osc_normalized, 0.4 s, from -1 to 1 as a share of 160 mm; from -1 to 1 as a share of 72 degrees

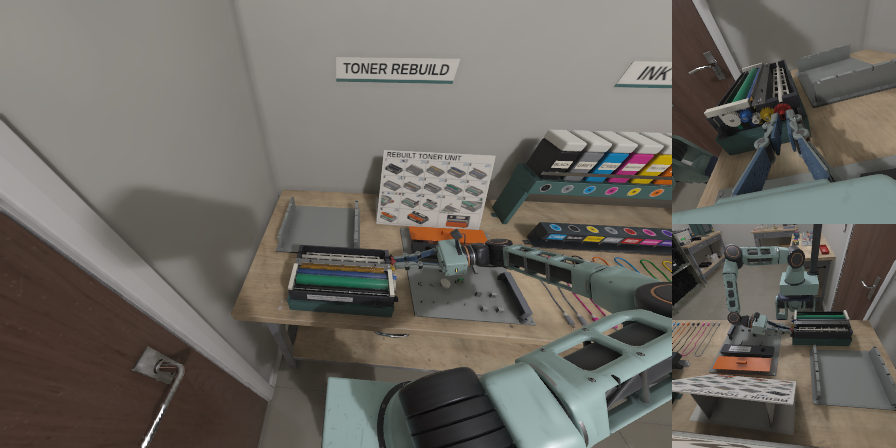R 443 -32 963, -1 96 -28, 100 1 0, 10. Base. Camera 1 142 1560, 71 6 -70, 8 -100 0

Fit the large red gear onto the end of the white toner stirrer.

[-0.002, 0.009, 0.000, 0.000, 0.000, 0.000, 0.76, 0.000, 0.000, 0.000]
